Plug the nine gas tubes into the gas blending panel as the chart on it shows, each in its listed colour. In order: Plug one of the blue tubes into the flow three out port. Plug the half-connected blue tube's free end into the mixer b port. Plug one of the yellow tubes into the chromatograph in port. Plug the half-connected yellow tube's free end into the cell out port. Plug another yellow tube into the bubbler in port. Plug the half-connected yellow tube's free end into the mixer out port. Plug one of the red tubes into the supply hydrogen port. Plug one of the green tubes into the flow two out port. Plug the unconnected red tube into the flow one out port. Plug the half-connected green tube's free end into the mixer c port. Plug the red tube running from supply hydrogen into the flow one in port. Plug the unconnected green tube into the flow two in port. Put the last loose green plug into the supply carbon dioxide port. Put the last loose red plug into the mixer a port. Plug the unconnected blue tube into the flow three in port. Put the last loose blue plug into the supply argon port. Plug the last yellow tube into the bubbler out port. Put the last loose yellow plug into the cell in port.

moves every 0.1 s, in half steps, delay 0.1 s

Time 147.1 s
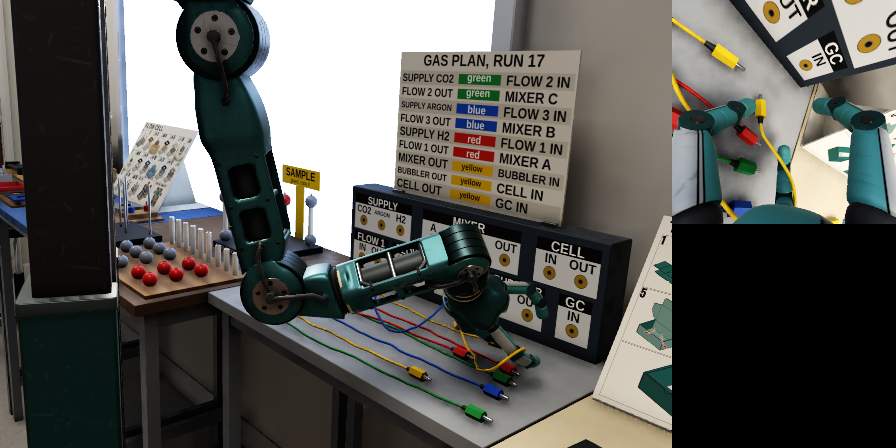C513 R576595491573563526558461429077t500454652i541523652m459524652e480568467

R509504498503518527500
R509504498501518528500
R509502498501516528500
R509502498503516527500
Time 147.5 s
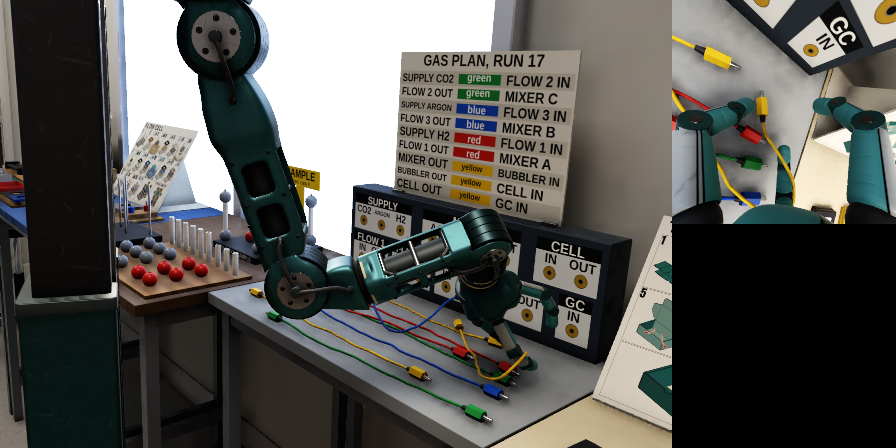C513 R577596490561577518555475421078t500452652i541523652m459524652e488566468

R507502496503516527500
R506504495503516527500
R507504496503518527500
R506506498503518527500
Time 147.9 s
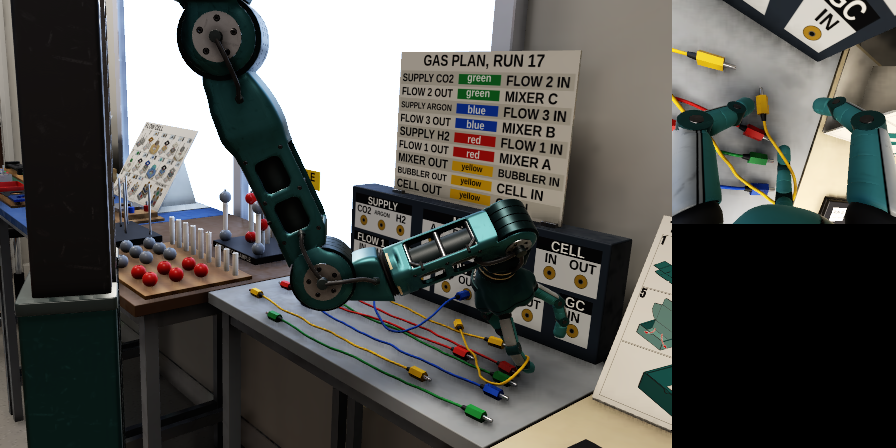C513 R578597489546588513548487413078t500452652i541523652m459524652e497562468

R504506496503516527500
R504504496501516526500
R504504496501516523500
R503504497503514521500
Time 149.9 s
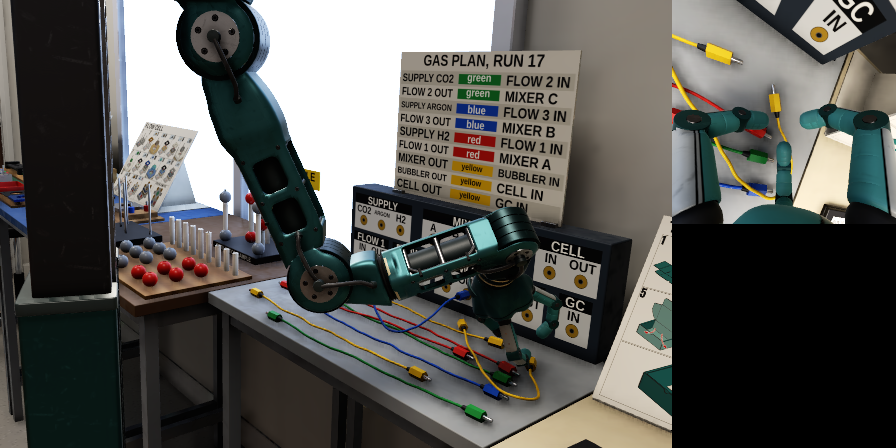C513 R577597488554581523560482422039t500473637i524514637m476514637e492564466

R493498501500472470500t500501501i488493494m512493494
R493498501500470470500t500502499i499499500m501500500
R493498501499470472500
R493496501499476474500
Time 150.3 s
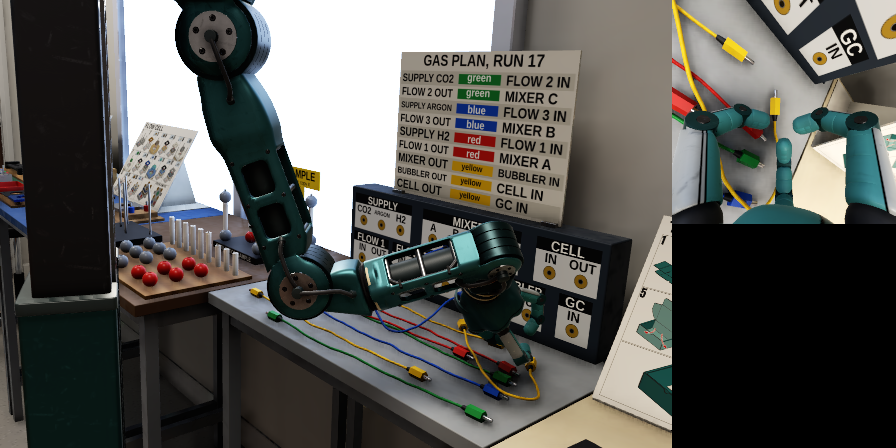C513 R575596489564567537570467437031t500474637i520511635m481511635e487566465

R493496501498482480500
R494496502499490490500
R497498500500496497500
hold
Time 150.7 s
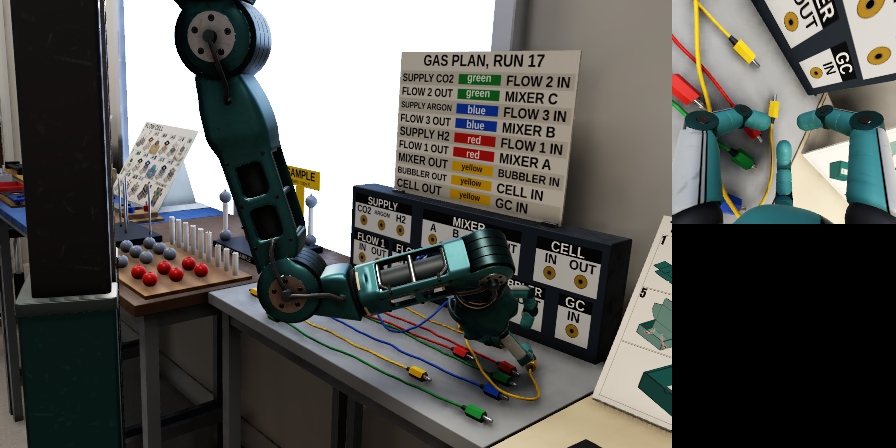C513 R574595489567561542572460443034t500475636i522513636m478513637e485567465

hold
R514510507497498505500
R526518514491494511500
R536526519485488519500
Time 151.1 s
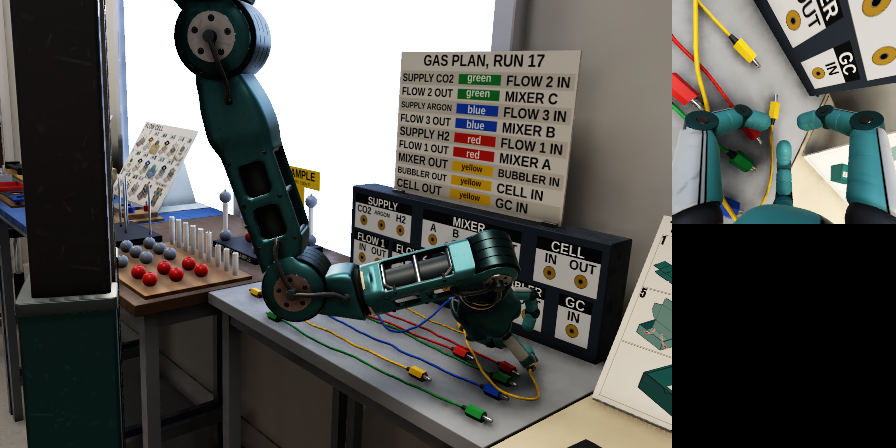C513 R577597490563565542575462446034t500475636i522513636m478513637e489565465

R536532519483484526500
R529532517488488519500
R520530514494496508500
R512524511
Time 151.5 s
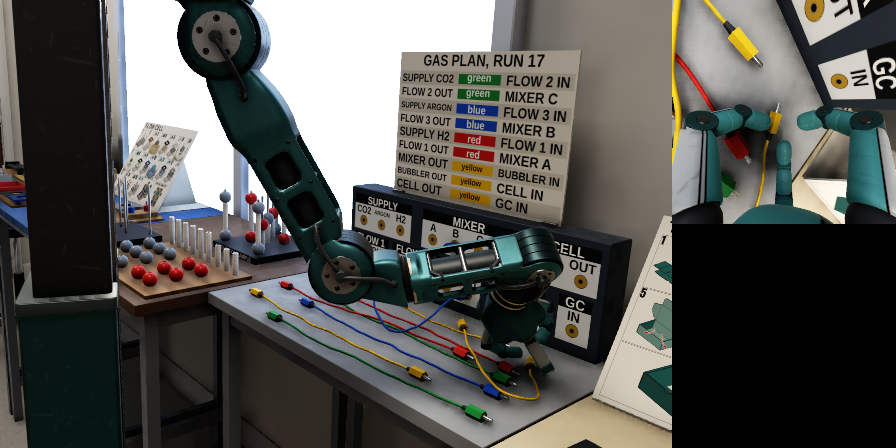C513 R583605494551576540584468456034t500475636i522513636m478513637e502559467

R505516506
R504508502
R503504500t500502500i498499500m502499500
Rt500504500i496498500m504497500
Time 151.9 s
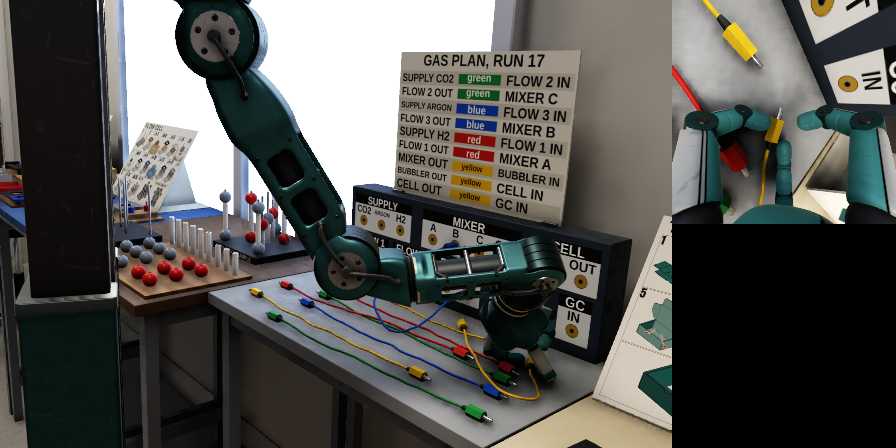C513 R584607495551576540584468456033t500475636i522513636m478512637e503559467

hold
Rt500504500i496497500m504497500
Rt500503501i496497500m504497500
Rt500503501i496498500m504497500
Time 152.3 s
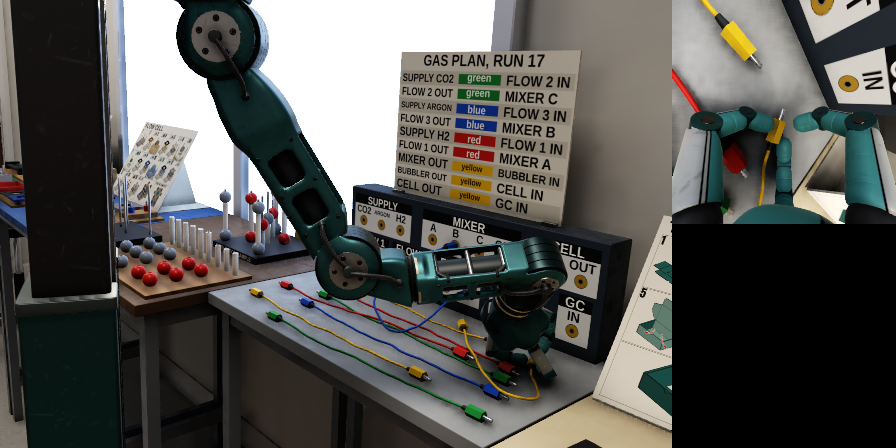C513 R584607495551576540584468455023t500480636i517510637m483510637e503559467

Rt500503500i496497500m505497500
Rt500499500i496497500m505497500
Ri496497500m505497500
Ri496497500m505497499
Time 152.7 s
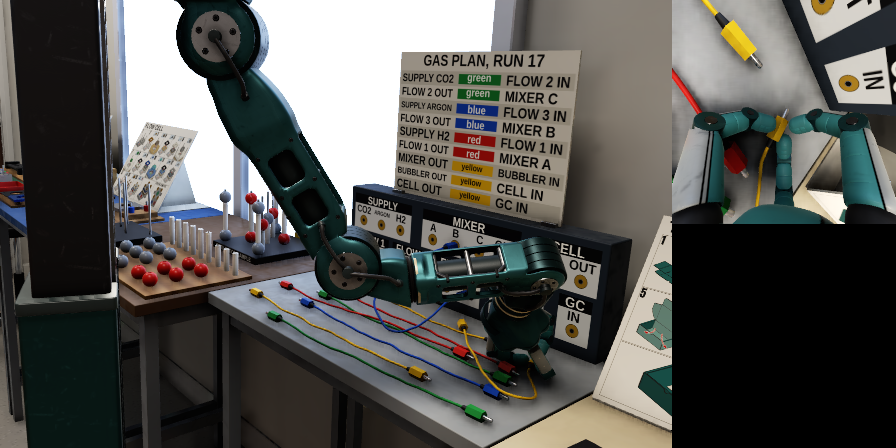C513 R584607495551576540583468455016t500480637i512507637m487507638e503559467

Rt500504498i498499498m503498497
Rt500505498i498499497m504498496
Rt500507497i497498497m505497496
R500494500m507496495
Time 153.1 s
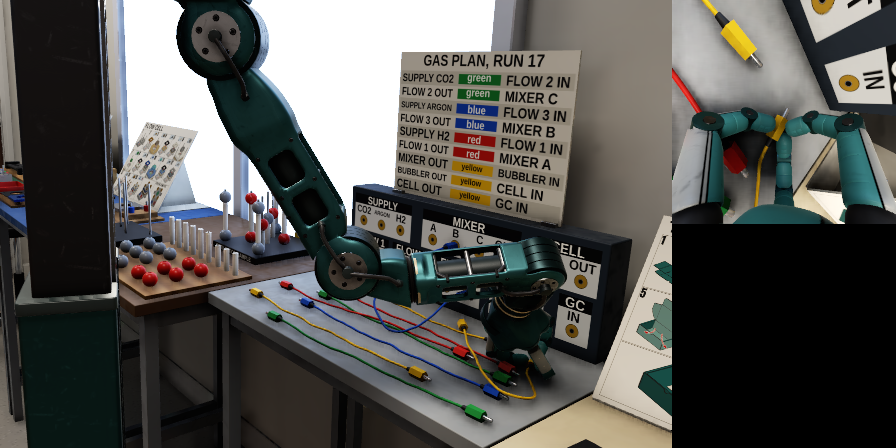C513 R584607495551576540583468455013t500481637i509505634m488507637e503559467

R500484500t500505498i499499500m505497497
R500476500t500504498
R501474501
R501482501m506497496
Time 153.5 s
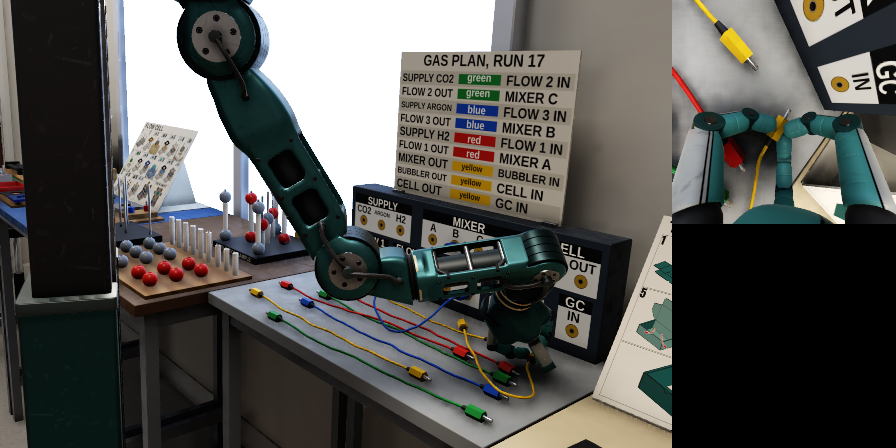C513 R584603495551576540583468455011t500481637i508504634m488507637e503559467

hold
hold
hold
R499476499501504499500
R499452501502508496500
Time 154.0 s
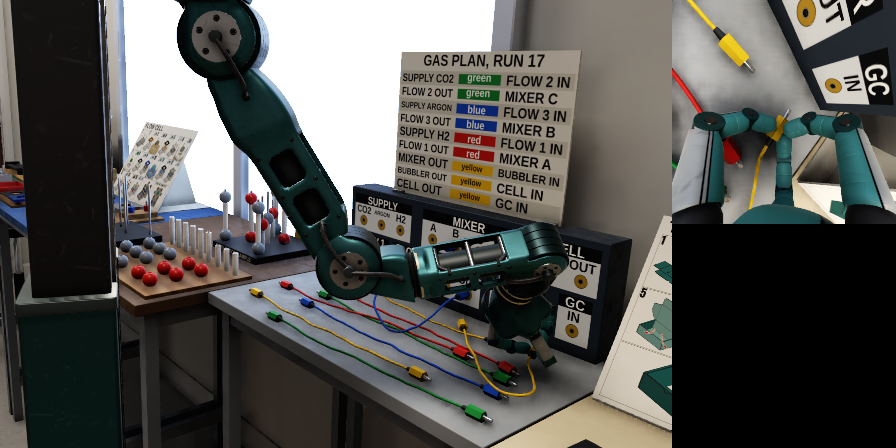C513 R584601495551576540583468455011t500481637i508504634m488507637e503559467

R506440510502516493500
R517446522505524490500m506498496
R536490529506526489500m506498496
R551534530506522489500m506498496
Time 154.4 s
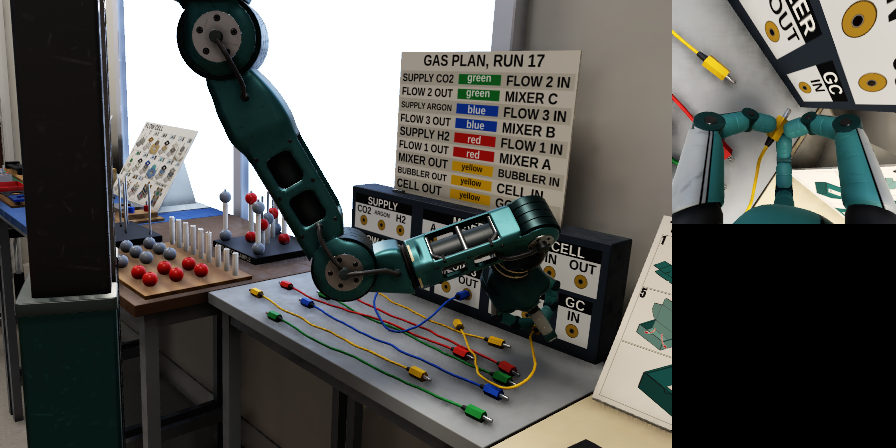C513 R587590498561572534574464443011t500481637i508504634m488507637e501560469

R547546523503514495500t500505497i499500499m507498495
R535536515500506497500i499499499m508497495
R519518507t500506497i498499498m509497494
R504504502t500507496i497498498m510496493
